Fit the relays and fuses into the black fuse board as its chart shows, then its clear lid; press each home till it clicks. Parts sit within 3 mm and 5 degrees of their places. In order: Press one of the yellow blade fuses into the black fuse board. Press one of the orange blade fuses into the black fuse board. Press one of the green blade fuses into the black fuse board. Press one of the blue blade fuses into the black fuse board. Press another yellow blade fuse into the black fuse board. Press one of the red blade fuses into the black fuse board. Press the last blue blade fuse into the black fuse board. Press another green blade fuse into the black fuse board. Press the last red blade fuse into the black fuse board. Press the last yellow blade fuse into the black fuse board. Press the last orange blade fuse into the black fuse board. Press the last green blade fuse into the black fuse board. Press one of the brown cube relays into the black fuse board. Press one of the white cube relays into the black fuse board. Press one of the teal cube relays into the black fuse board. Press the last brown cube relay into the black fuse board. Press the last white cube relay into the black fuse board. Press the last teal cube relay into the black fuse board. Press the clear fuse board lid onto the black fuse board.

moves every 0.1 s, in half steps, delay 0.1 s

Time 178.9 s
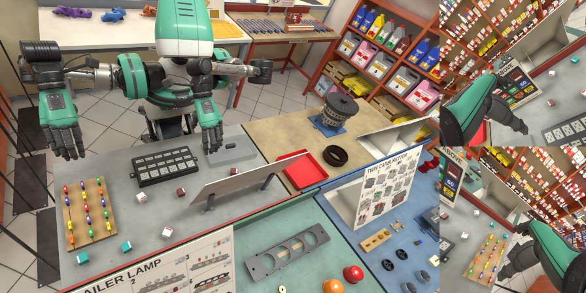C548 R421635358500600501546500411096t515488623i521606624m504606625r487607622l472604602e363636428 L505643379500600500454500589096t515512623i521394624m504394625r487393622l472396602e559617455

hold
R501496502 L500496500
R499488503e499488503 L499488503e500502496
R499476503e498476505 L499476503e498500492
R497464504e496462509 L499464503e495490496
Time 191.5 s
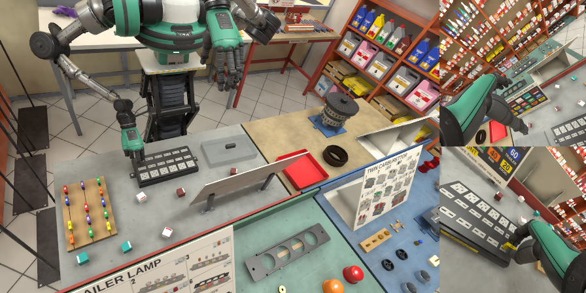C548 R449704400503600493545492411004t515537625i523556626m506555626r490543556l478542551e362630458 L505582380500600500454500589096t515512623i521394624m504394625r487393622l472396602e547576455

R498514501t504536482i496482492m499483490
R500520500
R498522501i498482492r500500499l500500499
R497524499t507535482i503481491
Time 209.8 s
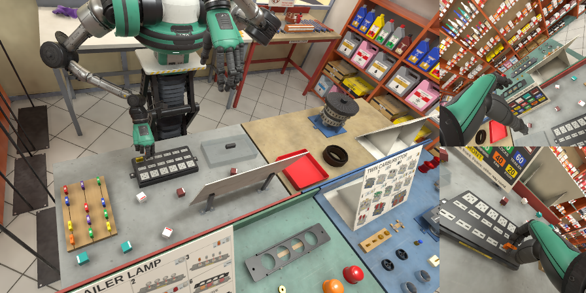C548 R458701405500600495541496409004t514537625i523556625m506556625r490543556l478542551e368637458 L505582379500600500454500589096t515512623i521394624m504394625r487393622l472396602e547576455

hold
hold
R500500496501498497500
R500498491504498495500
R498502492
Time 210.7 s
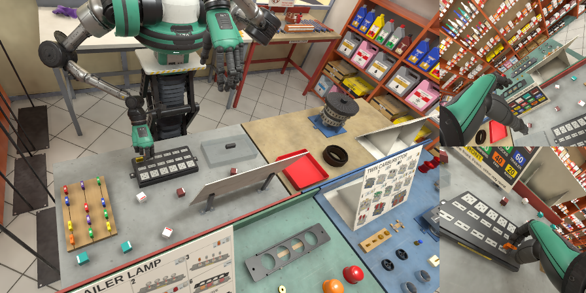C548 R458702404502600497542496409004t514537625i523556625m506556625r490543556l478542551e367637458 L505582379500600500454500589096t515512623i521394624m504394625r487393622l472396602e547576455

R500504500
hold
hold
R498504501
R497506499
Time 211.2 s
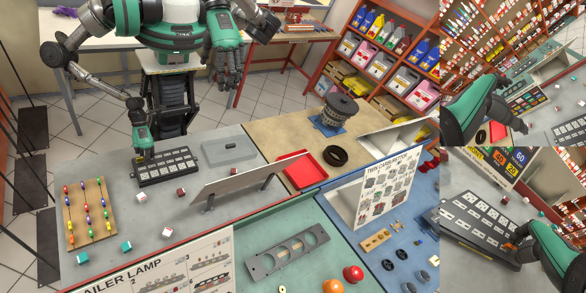C548 R458704404502600497542496409004t514537625i523556625m506556625r490543556l478542551e368637458 L505582380500600500454500589096t515512623i521394624m504394625r487393622l472396602e547576455

Rt502517494m500492497
hold
hold
R500504500t503526489i498488495m499487494r500500501l500500501
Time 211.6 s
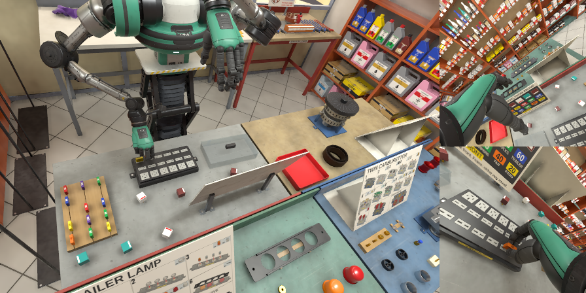C548 R458704404502600497542496409004t514537625i523556625m506556625r490543556l478542551e368637458 L505582380500600500454500589096t515512623i521394624m504394625r487393622l472396602e547576455

Rt505535482i497483493m499483491
R498512501t505536481m499482490
R498518501r500500499
R498522501l501500499
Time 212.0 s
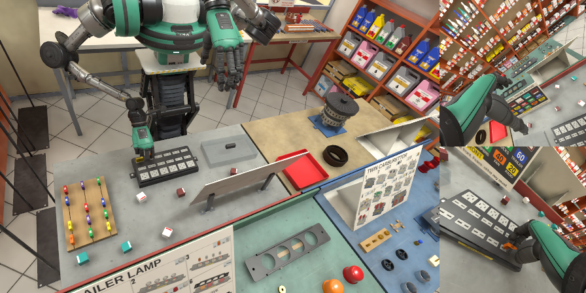C548 R458705404502600497542496409003t514538624i526555625m504556625r490543557l478542552e368637458 L505582380500600500454500589096t515512623i521394624m504394625r487393622l472396602e547576455

R498522501
R498520501i494483492m499483491
hold
hold
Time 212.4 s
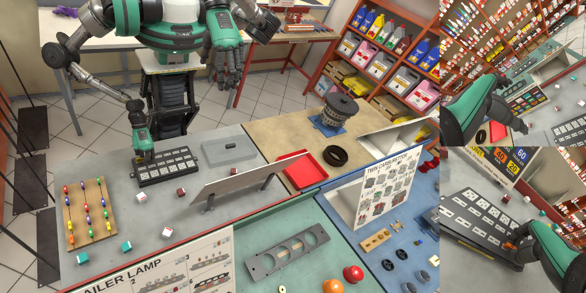C548 R458707404502600496542496409002t515538624i527555625m506555625r490543556l478542551e369638459 L505582380500600500454500589096t515512623i521394624m504394625r487393622l472396602e547576455

R499512503
Rt502529487i492487494m498488494
R499506503t501510497i497496499m499496498
R499500503t500499500i501500500m500501500
R498496501t500498500i501501500
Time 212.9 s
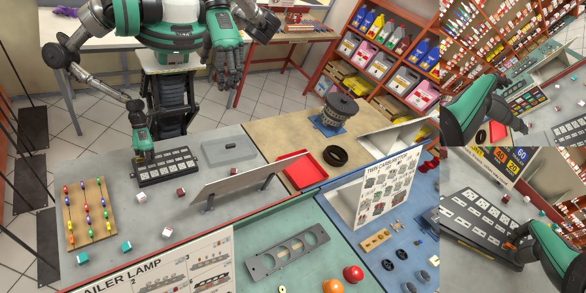C548 R458706404502600496542496409003t516537625i526555625m508556625r490543556l478542551e369638459 L505582380500600500454500589096t515512623i521394624m504394625r487393622l472396602e547576455

R501492502t500498500i501501499m500501500
R500486500504500503500t500498500i501501499m500502500e498492483
R499478498506500503500t500495499i501505499m500505499r500499501l500499501
R488462490506506503500t500491500i498511500m499510500r500499502l501497503
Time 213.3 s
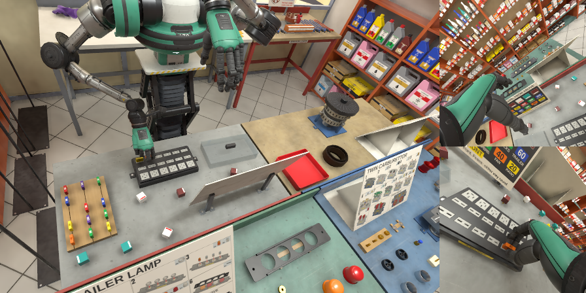C548 R457705404501600498542498409009t516534625i529557625m508558626r490543556l478542551e368638457 L505582379500600500454500589096t515512623i521394624m504394625r487393622l472396602e547576455

R475452479503516501500t499491500i497511501m499509500r500498506l500498505
R451464463500544500500t499495500i497506501r500499504
R431484448500574500500i497502501l500500502
R423496441500590500500r500500502l500501503
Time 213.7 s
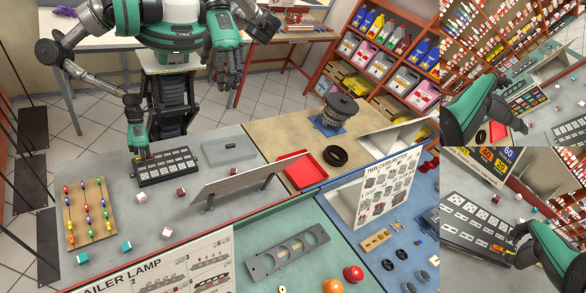C548 R452697400500600500528500404028t515525624i526569625m507568625r490541561l478539555e366635456 L505582379500600500454500589096t515512623i521394624m504394625r487393622l472396602e547576455

R423500441499594503500i498500500e546552523
R423500441499596503500r500500502l500500503e555552509
R423500441499596503500r500500502e562552497
R423500441499594503500r500500502l501500501e568548487
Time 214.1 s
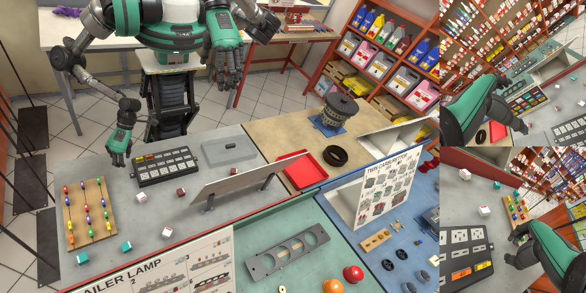C548 R436697388501600500464501407029t515525624i524569626m507569625r490541563l478540558e374644461 L505582380500600500454500589096t515512623i521394624m504394625r487393622l472396602e547576455

R424502443501590502500r500500502l501500501e570540474
R431510448501574502500e557526472
R443520458499552503500r500500501e538514473
R465526473499526503500
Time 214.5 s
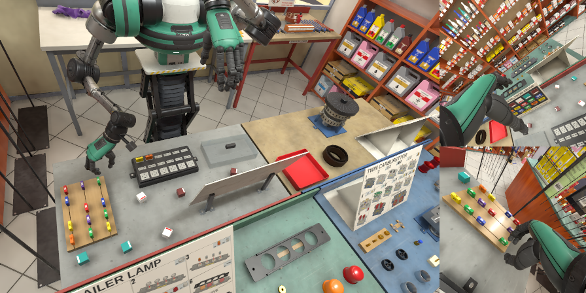C548 R421698377501600501417501444029t515525624i524569626m507569625r490541565l479539560e387652457 L505582379500600500454500589096t515512623i521394624m504394625r487393622l472396602e547576455

R484528488
R495518498
R498506501
hold
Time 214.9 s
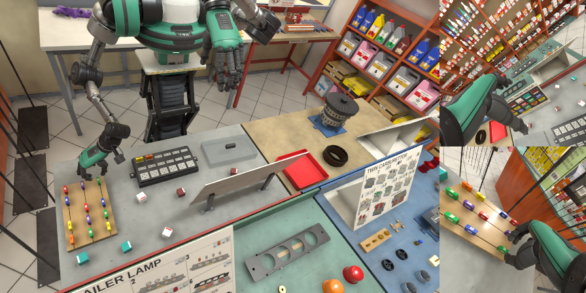C548 R416703373500600501411500454029t515525624i524569626m507569625r490541566l479539560e390653455 L505582379500600500454500589096t515512623i521394624m504394625r487393622l472396602e547576455

hold
R502512499500502500500t500503500i500497500m500497500
R501524497t500505500i500495500m500495500
R502532499i500495500
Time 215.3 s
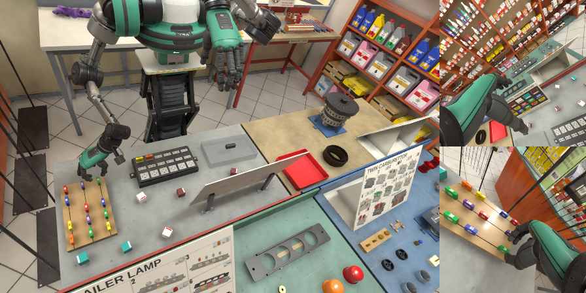C548 R416705373500600501411500455026t515526624i524567626m507567625r490541566l479539560e390653455 L505582379500600500454500589096t515512623i521394624m504394625r487393622l472396602e547576455

R502530499t500504500i500494500m500495500
R502524499t500504500i500494500m500495500
R500514500t500504500i500494500m500495500
R500506500t500504500i500494500m500495500
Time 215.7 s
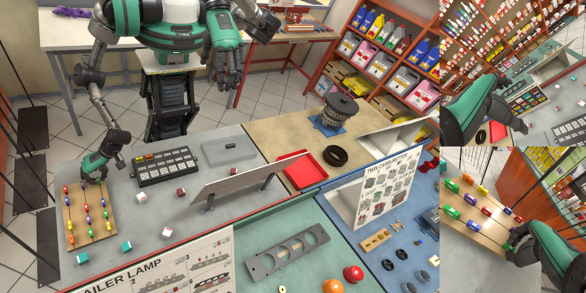C548 R416710372500600501411500455013t515532624i524560626m507560625r490541566l479539560e392654455 L505582379500600500454500589096t515512623i521394624m504394625r487393622l472396602e547576455

Rt500504500i500494500m500495500
Rt500504500i500494500m500495500
Rt500499500i500499499
Rt500506498i499496498m499498498l500500499
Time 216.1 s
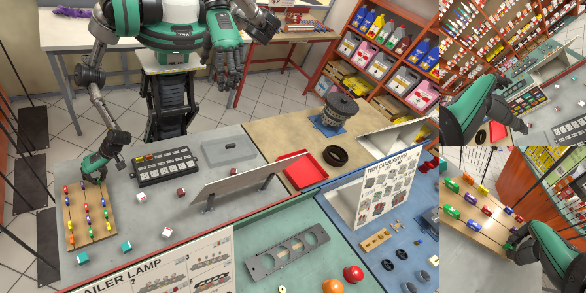C548 R416710372500600500411500455006t515534625i524555627m507556626r490541566l479539560e392654455 L505582380500600500454500589096t515512623i521394624m504394625r487393622l472396602e547576455

Rt501513495i498494497m499496497r500500497l500500497
R501496502t502518494i498492497m499495497
R500488500m499494497r500500497l501500497
R500466500t502515495i498491497r500500497l501501498
